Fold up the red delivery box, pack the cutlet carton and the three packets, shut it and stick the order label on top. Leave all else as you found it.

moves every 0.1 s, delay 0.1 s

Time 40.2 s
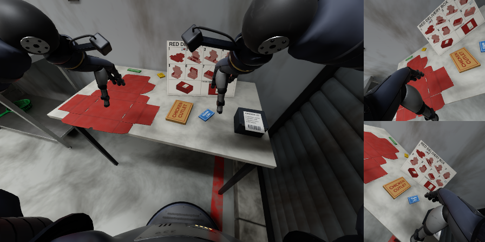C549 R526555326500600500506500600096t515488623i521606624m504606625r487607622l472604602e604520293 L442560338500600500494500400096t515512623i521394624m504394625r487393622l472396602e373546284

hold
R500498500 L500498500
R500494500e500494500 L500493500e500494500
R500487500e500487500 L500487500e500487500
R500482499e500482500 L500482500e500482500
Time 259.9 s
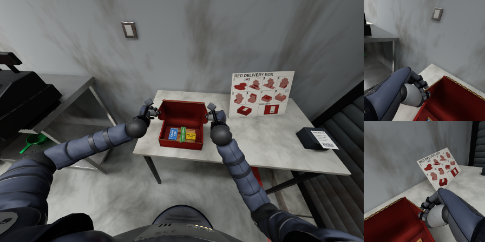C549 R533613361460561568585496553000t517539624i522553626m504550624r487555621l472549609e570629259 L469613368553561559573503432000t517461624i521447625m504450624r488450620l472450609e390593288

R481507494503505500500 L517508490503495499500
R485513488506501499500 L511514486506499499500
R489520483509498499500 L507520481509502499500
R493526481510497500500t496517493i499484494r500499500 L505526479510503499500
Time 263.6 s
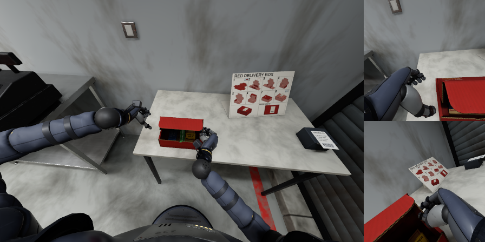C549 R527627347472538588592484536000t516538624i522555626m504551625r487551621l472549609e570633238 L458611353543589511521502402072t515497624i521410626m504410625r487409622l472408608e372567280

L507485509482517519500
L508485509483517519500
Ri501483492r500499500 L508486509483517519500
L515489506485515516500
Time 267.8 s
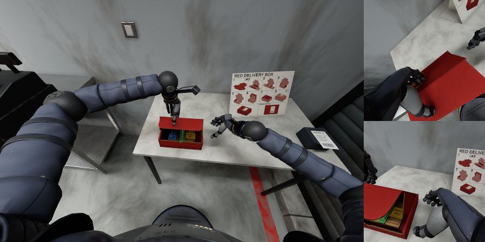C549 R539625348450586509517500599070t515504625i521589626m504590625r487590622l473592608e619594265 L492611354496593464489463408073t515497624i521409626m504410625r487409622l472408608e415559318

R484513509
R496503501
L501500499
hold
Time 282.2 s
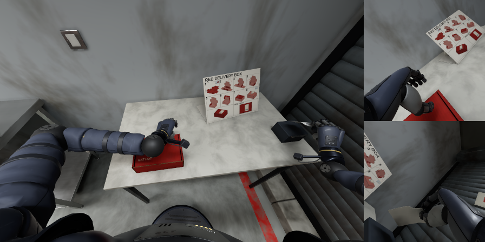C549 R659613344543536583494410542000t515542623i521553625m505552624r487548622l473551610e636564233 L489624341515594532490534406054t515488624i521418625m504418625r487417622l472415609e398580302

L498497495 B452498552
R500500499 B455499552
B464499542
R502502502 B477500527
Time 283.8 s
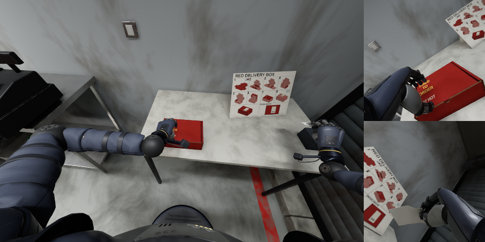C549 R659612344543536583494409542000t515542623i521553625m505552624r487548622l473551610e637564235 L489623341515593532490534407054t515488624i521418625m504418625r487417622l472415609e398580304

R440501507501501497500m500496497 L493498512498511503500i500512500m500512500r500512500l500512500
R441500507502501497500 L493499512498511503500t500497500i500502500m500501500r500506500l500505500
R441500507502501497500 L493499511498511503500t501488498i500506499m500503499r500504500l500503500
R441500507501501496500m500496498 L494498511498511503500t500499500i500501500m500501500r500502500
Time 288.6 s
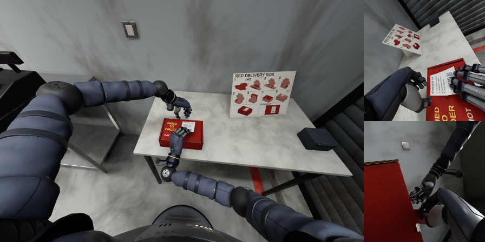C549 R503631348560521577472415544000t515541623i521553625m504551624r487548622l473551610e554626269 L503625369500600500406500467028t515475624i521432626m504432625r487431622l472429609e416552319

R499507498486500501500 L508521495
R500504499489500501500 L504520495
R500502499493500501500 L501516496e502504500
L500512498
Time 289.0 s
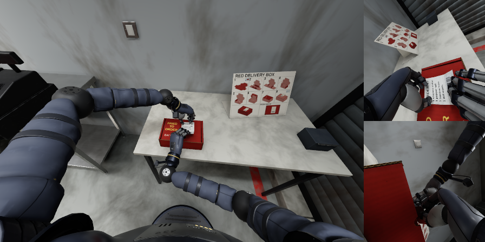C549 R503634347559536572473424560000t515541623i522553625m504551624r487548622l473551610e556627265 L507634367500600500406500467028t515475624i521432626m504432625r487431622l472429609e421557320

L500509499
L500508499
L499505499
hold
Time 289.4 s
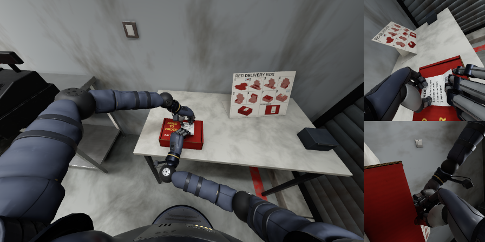C549 R503634347559537572473425561000t516541623i522553625m504551623r487548622l473551610e556628265 L507637367501600500406501467027t515475624i521433625m504432625r487431622l472429609e422559320

hold
R500501501 L499498499t500503500i500496500m500497501r500497500l500498500
L499493498i500495500m500496501
R500501501 L499490492m500498500r500498500
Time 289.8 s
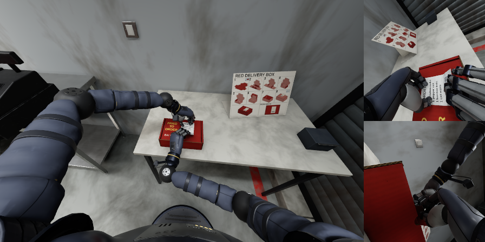C549 R503634347559537572473425560000t515541623i522553625m504551623r487548622l473551610e555628265 L506636366500600500406500467030t515476624i521430625m504430625r487430622l473428609e421558320

R500501501 L498492485i500499500
R500501502499500500500t501508497i499493497 L498500486i500501500
R500500502t500505499i499495498m500498500 L499508490
R500500501499500500500t500502500i500498500m500499500 L500511494
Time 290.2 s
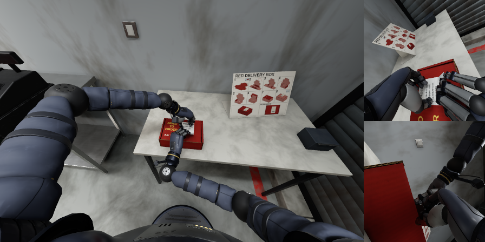C549 R503634348559537571473425561000t515541623i521553625m504551623r487548622l473551610e555628266 L506634361500600500406500467033t515477624i521429625m504429625r487429622l473427609e419555320

R500499501t500499500i500501500m500501500r500501500l500501500 L500510498
Rt500498500i500502500m500502499r500503500l500503500 L500509499
R500498500t500501499i500499499m500499499r500499500l500499500 L499511499e502502500
R500498497t500501500i500501500m500501500r500501500l500501500 L499511499t500497500i500500501
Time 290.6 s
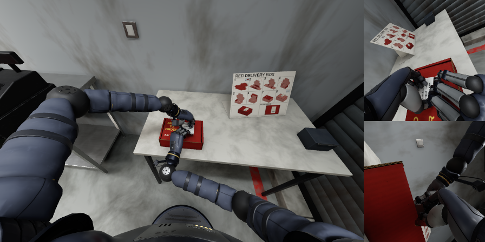C549 R503634348559538571473426561000t516538624i521554625m504552623r487550622l473553609e555628266 L506637360501600500406501467033t515478624i521430625m504430625r487429622l473427609e419556320

R500499495t499496499i500506500m500506500r500506500l500506500 Lt501492499i500502500m500501500
R499498493t497491499i500510500m500511501r500513500l500515500 Lt501488498i500504499m500502500
R499497493t495490499m500510501
R499497492t493492499r500509500 L498511499t501491499i500503500m500501500
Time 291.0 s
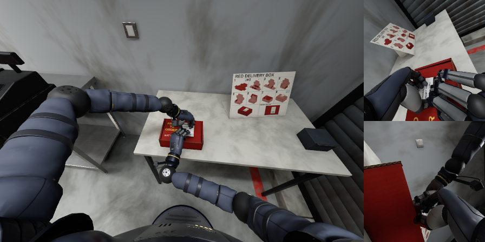C549 R503634346559538571473426562014t520531624i521561625m504560624r487558622l473562610e556628265 L506638360501600500406501467028t516475624i521432624m504432624r487429622l473427609e419556320

R499497493t492494499m500503501r500505500 Lt499497500i500500501m500499501
R499498495t491496500 Lt498501501i500498501m500497501
R499499495t490497500e501502501 Lt498503501i500497501
R499499495 Lt498504501i500496501
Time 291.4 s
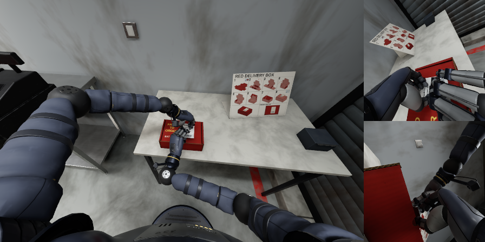C549 R503634345559538571473426561023t519526624i521564625m504564625r487565622l473567610e556628264 L507638360501600500406501467021t517470623i521435624m504433624r487429622l473427609e419556320

Rt490499499
Rt490499499 Lt498505501m500497501
Rt493500500 Li499496501
Rt503503501
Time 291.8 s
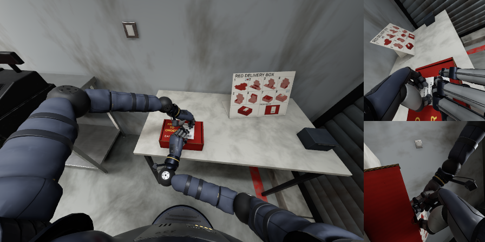C549 R503633344559537571473426561024t509525623i521564625m504564625r487565622l473567610e556628265 L506637360501600500406501467022t518470623i521434624m504432624r487429622l473427609e419556320

Rt505504501 Lt498506501i500496501
Rt505503500
hold
R500501502
R500502503
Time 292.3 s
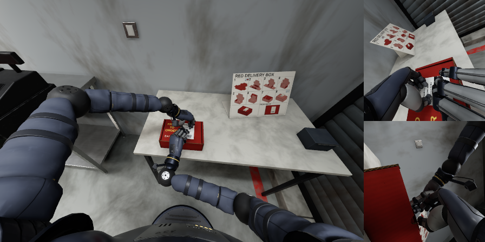C549 R503633344559538571473426561020t515529624i521564625m504564625r487565622l473567610e556628265 L507637360501600500406501467022t517470623i521434624m504432624r487429622l473427609e419556320

hold
R500501503
hold
hold
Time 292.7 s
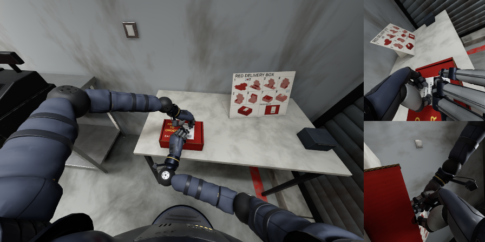C549 R503633344559537571473426561020t515529624i521564625m504564625r487565622l473567610e556628265 L507637360501600500406501467022t517470623i521434624m504432624r487429622l473427609e419556320

R501500491t500499500i500501500m500501500r500501500l500501500 L497504501i500495501
R501498480499500500500t500496500i500504500m500504500r500504500l500504500 L497498501t498507501i500494501m500497501r500499500l500499500
R500497474497500500500 L498492501t498507501i500494501m500496501r500498500l500498500
R500496473495499502500t500496500i500505500m500505500r500504500l500505500 L500487497l500497500
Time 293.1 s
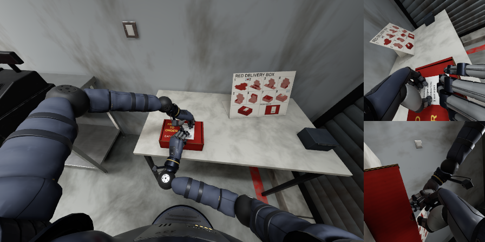C549 R503633339559538571473426562022t515528624i521565625m504565625r487566622l473568610e557629261 L506637360500600500406500467029t516475624i521431625m504430624r487428622l473427609e419555320

R505495479496496511500t500493500i500507500m500507500r500507500l500507500 L500490479l500498500
R512494488499492520500 L499497463500499500500r500499500e495475498
R515493492501491524500e535498491 L500506469t500501500e498484499
R516494492501491525500e536495491 L501512485
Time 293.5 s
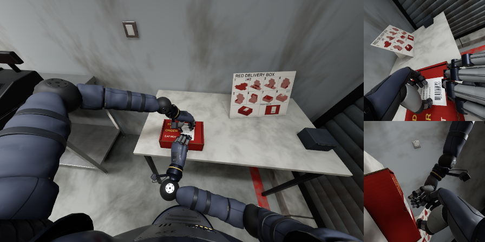C549 R505631331547550573481425564037t515521624i521573625m504573625r487573622l473576610e565631255 L506633351500600500406500466037t515479624i521427625m504427625r487426622l473424609e417548319

R515495493501490524500 L500513495
R517495494500491523500t500496500i500504500m500504500r500504500l500504500 L499510499
R527491498496494517500t500495500i500505500m500505500r500505500l500505500
R537488502492497510500 L499504500500500501500t500503500i500496500m500496501r500498500l500498500
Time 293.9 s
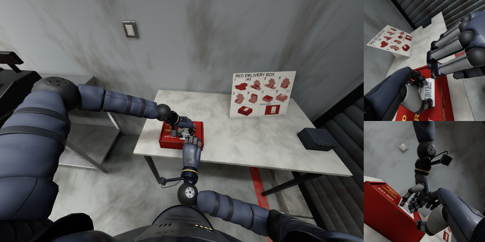C549 R511629327515561578501421562041t515519624i521575625m504575625r487576622l473577610e581628250 L506637347501600500406501466037t515480624i521428625m504428625r487426622l473424609e417549319

R544485506490499505500e542481500 L500500500i500496500
R545484507489500502500e540478503 L499495500t500504500i500495500m499495501r500498500l500498500
R528489504492500501500e524485502 L500489501t500501500i500498500
R509496500 L497483500500499500500t500504500i500497500m500496500r500496500l500496500
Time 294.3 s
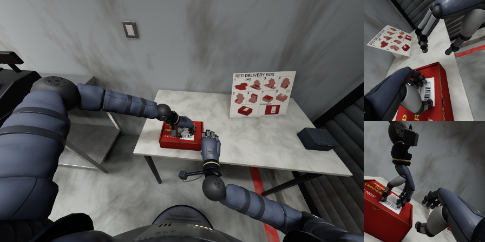C549 R528623329506573568506431572049t515515624i521579625m504579625r487579622l473581610e599620249 L505636347500600500406500466043t515482624i521424625m504424625r487424622l473422609e416549319

L479479497501492498500t500503500
L461477495502485497500m500499500
L453478493502482496500
L452479492502481496500
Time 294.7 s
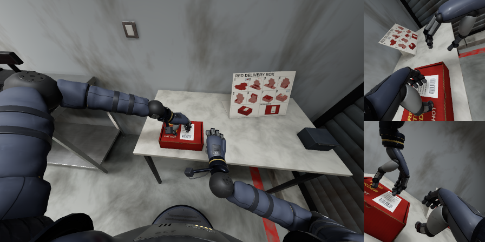C549 R530622329505575566507433574049t515515624i521579625m504579625r487580622l473581610e600619249 L497628346502600502411503455050t515485624i521421625m504420626r487421622l473419609e406544314

L453480493503481496500
L453481494504482495500
L452482494504481495500
L455483494504482496500e466505456
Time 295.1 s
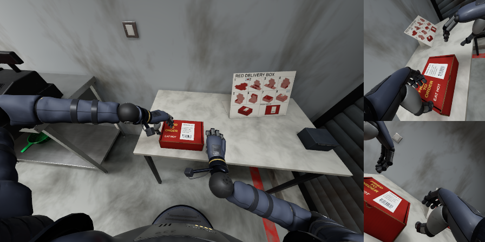C549 R530622329506575566507433574049t515515624i521579625m504579625r487580622l473581610e601619249 L476619344508599508427512432050t515486624i521421625m504421626r487420622l473418609e383547297

L473489496503489498500e481500473
L492497499
hold
L502501501
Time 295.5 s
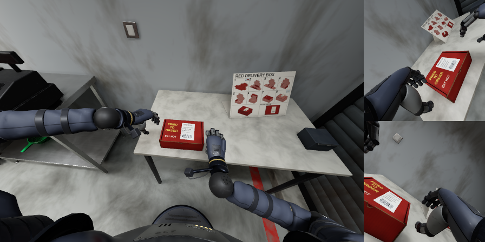C549 R531622329506574567507433574049t515515624i521579625m504579625r487580622l473581610e601619250 L464614343511598515441518421050t515486624i521421625m504421626r487420622l473418609e374548285

hold
hold
R499499499
R499499498 L500500499
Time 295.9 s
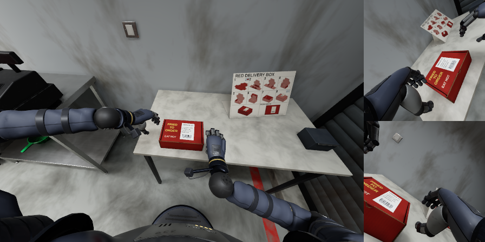C549 R530622329506574566507433574049t515515624i521579625m504579625r487580622l473581610e601619249 L464614342510598514441518422050t515486624i521421625m504421626r487420622l473418609e373548285

hold
hold
hold
hold
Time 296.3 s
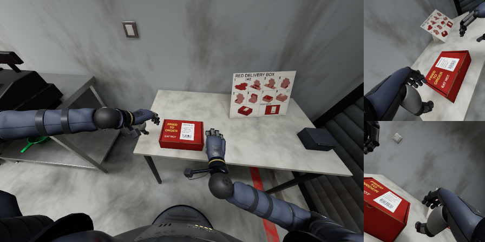C549 R530622328506574566507433574049t515515624i521579625m504579625r487580622l473581610e600619249 L464614342510598514440517422050t515486624i521421625m504421626r487420622l473418609e373548284

hold
hold
hold
hold
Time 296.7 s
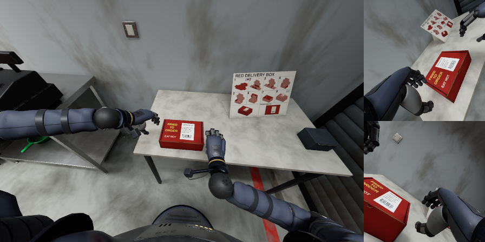C549 R530622328506575566507433574049t515515624i521579625m504579625r487580622l473581610e600619249 L463614342510598514441517422050t515486624i521421625m504421626r487420622l473418609e373548284

hold
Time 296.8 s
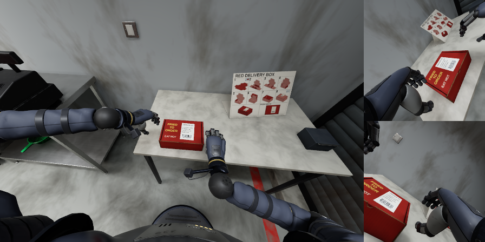C549 R530622328506575566507433574049t515515624i521579625m504579625r487580622l473581610e600619249 L463614342510598514441517422050t515486624i521421625m504421626r487420622l473418609e373548284

hold
hold
L500500500
done
